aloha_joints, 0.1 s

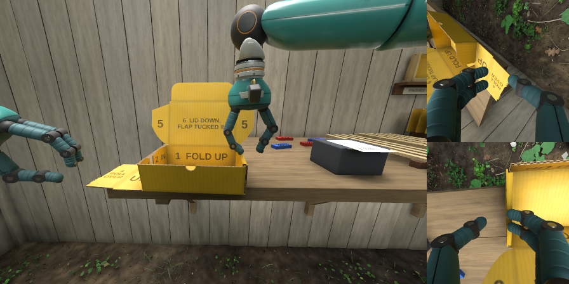R joints 104 42 -66 92 85 -98 -18, 519 -61 83, 4 -6 -100, 1 100 -6, 30, tips 0 -26 145, 12 21 144, -12 22 145. L joints 33 114 -38 119 155 -28 -87, 430 309 62, 34 -62 -70, -22 68 -70, 29, tips 0 24 145, 12 -22 146, -12 -22 146. Torso joints 413. Base. Head 3 14. Camera 192 5 173, 97 5 -24, 5 -100 0
[0.585, 1.985, -0.659, 2.085, 2.714, -0.497, -1.519, 0.23, 0.000, 0.024, 0.145, 0.012, -0.022, 0.146, -0.012, -0.022, 0.146, 1.814, 0.741, -1.156, 1.602, 1.489, -1.710, -0.321, 0.24, 0.000, -0.026, 0.145, 0.012, 0.021, 0.144, -0.012, 0.022, 0.145, 0.413, 0.000, 0.000, 0.000, 0.054, 0.240]

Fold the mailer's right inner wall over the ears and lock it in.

[0.587, 1.990, -0.661, 2.086, 2.724, -0.497, -1.526, 0.24, 0.000, 0.024, 0.145, 0.012, -0.023, 0.146, -0.012, -0.023, 0.147, 1.832, 0.742, -1.153, 1.599, 1.501, -1.738, -0.318, 0.29, 0.000, -0.026, 0.145, 0.012, 0.029, 0.148, -0.012, 0.028, 0.148, 0.412, 0.000, 0.000, 0.000, 0.054, 0.240]
